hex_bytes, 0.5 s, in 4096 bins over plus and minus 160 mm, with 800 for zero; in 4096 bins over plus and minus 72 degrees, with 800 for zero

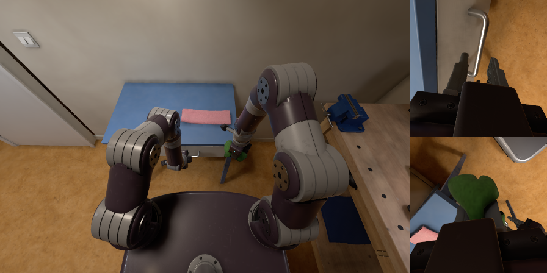R 143 717 350, 0 100 -1, -56 -1 -83, 20. L -106 889 416, 11 84 52, -1 53 -85, 33. Base. Head 0 58. Camera 1638, 0 85 53, 100 0 0

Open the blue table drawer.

800800800800800800E0E809824A6C800800800D26800800800800800
